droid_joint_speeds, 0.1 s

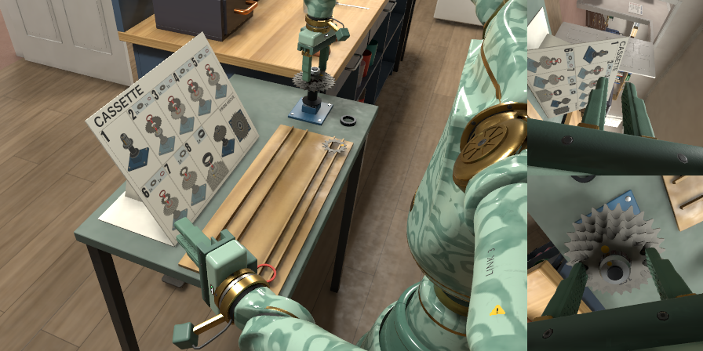R joints 116 57 -128 94 -103 81 -157, 486 -374 129, 0 0 -100, 26 97 0, 66. L joints 43 99 -77 125 -89 -41 93, 439 354 229, 88 -47 -1, 0 -1 100, 17. Torso joints 367. Base. Camera 152 741 734, 30 -70 -64, -92 -40 1

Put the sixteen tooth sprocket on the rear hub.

[-0.01, -0.01, 0.00, -0.02, 0.01, 0.00, -0.01, 0.29, 0.00, -0.01, 0.01, 0.00, 0.01, 0.01, -0.01, 0.84, 0.000, 0.000, 0.000, 0.00]
